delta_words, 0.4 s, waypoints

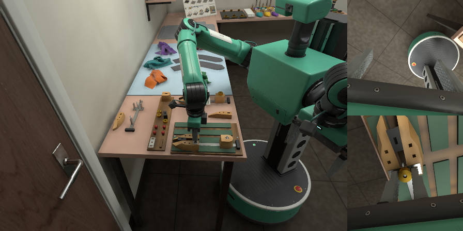R 50 604 607, 1 100 0, 18 0 98, 22. L 324 434 345, 0 100 0, -37 0 93, 110. Base. Camera 1492, -4 63 78, 100 7 0

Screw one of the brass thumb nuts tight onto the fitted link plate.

R down 2 tipaway 1 cw 48 close 22 L right 0 tipaway 0 B500500500
